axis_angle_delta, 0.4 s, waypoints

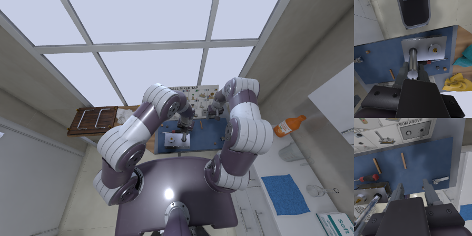R 457 -300 200, 1 0 -100, -1 -100 0, 52. L 355 -90 214, 0 0 -100, 38 92 0, 28. Base. Camera 13 -8 930, 53 -4 -84, -9 -100 0

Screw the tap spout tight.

right position: 0.0 0.0 0.0
left position: -0.1 0.0 0.0; rotation: -0.35 0.40 0.85 0.9; gripper: 6.0
base: 0.0 0.0 0.0
